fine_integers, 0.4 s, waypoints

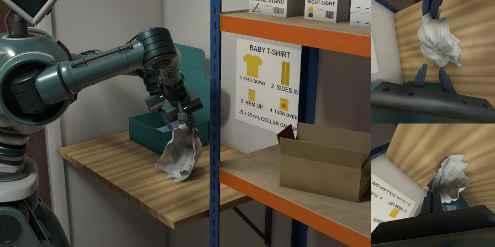R 521 40 189, 40 37 -84, -91 9 -40, 2. L 494 152 165, 39 -16 -91, -92 -3 -39, 30. Base. Camera 53 -1578 754, 25 92 -31, 96 -27 -1
52114,3989,18855,-18087,18253,-289,191,49391,15244,16537,-20602,20610,-5996,3016,0,0,0

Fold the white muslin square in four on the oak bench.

53177,3600,22669,-17056,18297,-1167,194,49508,15519,17110,-20590,19719,-6121,3016,-12,-8,-1
